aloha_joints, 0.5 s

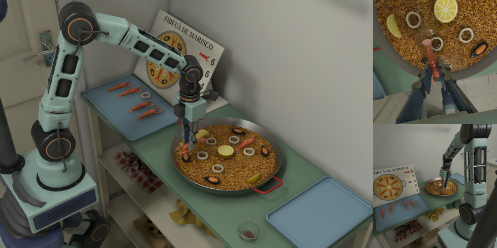R joints 8 14 -12 113 4 53 -23, 429 -133 880, 0 0 -100, 1 -100 0, 18. Torso joints 230. Base. Camera -302 -1101 1898, 47 63 -61, 80 -59 0
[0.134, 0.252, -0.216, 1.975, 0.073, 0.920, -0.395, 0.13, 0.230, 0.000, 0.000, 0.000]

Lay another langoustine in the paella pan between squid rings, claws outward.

[0.241, 0.385, -0.231, 1.952, 0.118, 0.812, -0.542, 0.10, 0.230, 0.000, 0.000, 0.000]
